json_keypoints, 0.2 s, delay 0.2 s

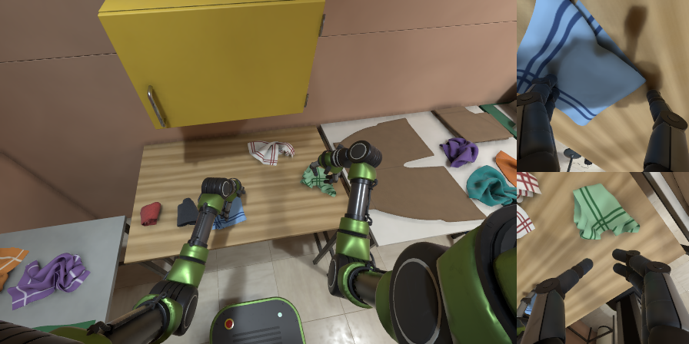R 557 -334 929, 17 -1 -99, -60 -80 -10, 28, tips 0 -23 146, 12 22 147, -12 22 147. L 555 25 797, -2 1 -100, 77 -64 -2, 126, tips 0 74 145, 12 -71 147, -12 -72 147. Base. Head -9 54. Camera 105 -12 1653, 57 -9 -82, -15 -99 0
{"right": {"points": [536.3, -333.8, 1047.4, 571.0, -315.5, 931.5, 542.5, -353.4, 926.8], "thumb": [0.0, -22.9, 145.8], "index": [11.5, 21.7, 146.9], "middle": [-11.5, 22.0, 146.8]}, "left": {"points": [557.0, 24.0, 917.0, 611.1, -22.1, 795.9, 499.1, 71.6, 798.2], "thumb": [0.0, 74.0, 145.2], "index": [11.5, -71.5, 146.8], "middle": [-11.5, -71.6, 147.2]}, "base": [0.0, 0.0, 0.000], "head": [-0.152, 0.951]}

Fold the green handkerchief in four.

{"right": {"points": [536.1, -333.9, 1047.6, 570.9, -315.5, 931.8, 542.3, -353.6, 927.0], "thumb": [0.0, -22.6, 145.8], "index": [11.5, 21.5, 146.9], "middle": [-11.5, 22.1, 146.8]}, "left": {"points": [555.1, 24.8, 943.7, 609.2, -21.4, 823.9, 500.6, 69.3, 823.5], "thumb": [0.0, 69.3, 146.3], "index": [11.5, -68.8, 147.6], "middle": [-11.5, -70.7, 147.5]}, "base": [0.0, -0.1, -0.001], "head": [-0.152, 0.949]}
